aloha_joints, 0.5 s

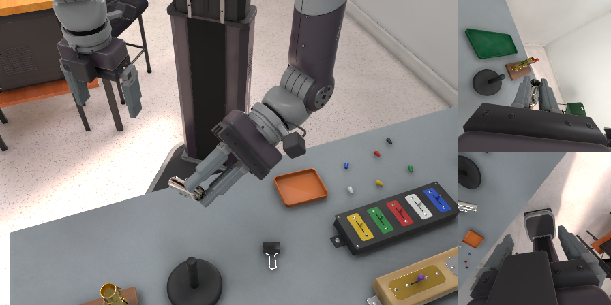R joints -30 31 37 83 0 29 30, 414 12 233, 0 0 -100, 0 -100 0, 94. L joints 27 51 34 89 -62 -63 -126, 539 234 228, 76 -50 -42, -9 -72 69, 21. Torso joints 869. Camera 846 376 691, -63 -20 -75, -31 95 1
[0.467, 0.897, 0.602, 1.553, -1.082, -1.100, -2.191, 0.22, -0.517, 0.544, 0.639, 1.446, -0.001, 0.512, 0.517, 1.00, 0.869]

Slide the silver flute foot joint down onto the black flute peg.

[0.503, 1.045, 0.551, 1.266, -1.334, -1.244, -2.553, 0.00, -0.517, 0.544, 0.639, 1.446, -0.001, 0.512, 0.518, 1.00, 0.869]
